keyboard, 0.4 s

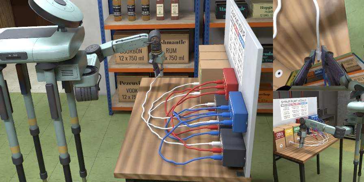R 97 811 1967, 9 98 19, -84 -2 54, 17. Base. Camera 889, -2 42 91, 100 5 0

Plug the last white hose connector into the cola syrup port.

> d31 r17 w6 i1 e16 j1 x17
